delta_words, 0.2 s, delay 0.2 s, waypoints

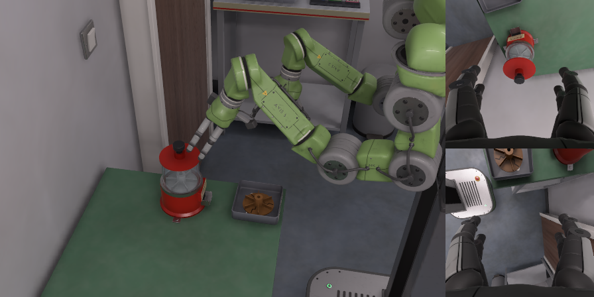R 158 1019 1337, -20 97 -11, -93 -16 33, 126, tips 18 -74 147, 18 74 147, -18 74 147, -18 -74 147. L -46 915 1130, -38 91 19, -44 0 -90, 126, tips 19 74 147, 18 -74 147, -18 -74 147, -18 74 147. Base. Camera 1212, -1 65 76, 100 1 0

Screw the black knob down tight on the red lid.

R right 1 tipaway 0 L right 2 near 1 tipnear 1 cw 1t500500500i500500500m500499499r500501500
